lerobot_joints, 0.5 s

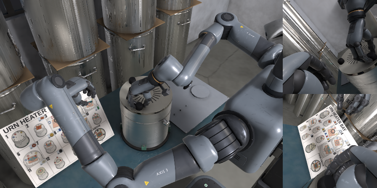R joints 97 30 -82 117 59 -65 75, 434 193 284, 1 0 -100, 75 66 0, 22, tips 15 27 123, 25 67 124, 6 64 123, -14 43 56. L joints 26 63 17 92 116 -99 -47, 523 366 373, 10 -33 -94, -26 90 -34, 20, tips 17 -29 123, 25 -65 125, 6 -65 124, -14 -66 121. Torso joints 623. Base. Camera -51 625 991, 52 -48 -70, -67 -74 0
{"right_j1.pos": 96.7, "right_j2.pos": 30.0, "right_j3.pos": -82.2, "right_j4.pos": 116.6, "right_j5.pos": 58.9, "right_j6.pos": -65.4, "right_j7.pos": 75.2, "right_grip.pos": 23, "right_thumb_x.pos": 14.8, "right_thumb_y.pos": 27.0, "right_thumb_z.pos": 123.0, "right_index_x.pos": 25.4, "right_index_y.pos": 67.2, "right_index_z.pos": 123.9, "right_middle_x.pos": 5.6, "right_middle_y.pos": 64.3, "right_middle_z.pos": 123.0, "right_ring_x.pos": -13.6, "right_ring_y.pos": 43.0, "right_ring_z.pos": 56.1, "left_j1.pos": 25.9, "left_j2.pos": 63.0, "left_j3.pos": 16.7, "left_j4.pos": 92.0, "left_j5.pos": 115.5, "left_j6.pos": -99.0, "left_j7.pos": -47.3, "left_grip.pos": 21, "left_thumb_x.pos": 16.8, "left_thumb_y.pos": -28.5, "left_thumb_z.pos": 123.3, "left_index_x.pos": 25.1, "left_index_y.pos": -64.9, "left_index_z.pos": 124.9, "left_middle_x.pos": 5.6, "left_middle_y.pos": -64.5, "left_middle_z.pos": 124.4, "left_ring_x.pos": -14.2, "left_ring_y.pos": -65.5, "left_ring_z.pos": 121.1, "t1.pos": 622.8, "forward.pos": 0.0, "left.pos": 0.0, "turn_left.pos": 0.0}

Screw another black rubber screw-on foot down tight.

{"right_j1.pos": 96.9, "right_j2.pos": 29.5, "right_j3.pos": -82.3, "right_j4.pos": 116.3, "right_j5.pos": 59.0, "right_j6.pos": -66.1, "right_j7.pos": 76.2, "right_grip.pos": 34, "right_thumb_x.pos": 15.9, "right_thumb_y.pos": 20.0, "right_thumb_z.pos": 123.1, "right_index_x.pos": 25.5, "right_index_y.pos": 72.8, "right_index_z.pos": 124.0, "right_middle_x.pos": 5.6, "right_middle_y.pos": 71.3, "right_middle_z.pos": 123.3, "right_ring_x.pos": -13.6, "right_ring_y.pos": 41.0, "right_ring_z.pos": 60.1, "left_j1.pos": 25.9, "left_j2.pos": 63.0, "left_j3.pos": 16.7, "left_j4.pos": 92.0, "left_j5.pos": 115.5, "left_j6.pos": -99.0, "left_j7.pos": -47.4, "left_grip.pos": 21, "left_thumb_x.pos": 16.6, "left_thumb_y.pos": -27.7, "left_thumb_z.pos": 123.8, "left_index_x.pos": 24.7, "left_index_y.pos": -64.8, "left_index_z.pos": 125.1, "left_middle_x.pos": 5.6, "left_middle_y.pos": -64.7, "left_middle_z.pos": 124.5, "left_ring_x.pos": -14.6, "left_ring_y.pos": -65.4, "left_ring_z.pos": 121.2, "t1.pos": 622.7, "forward.pos": 0.0, "left.pos": 0.0, "turn_left.pos": 0.0}
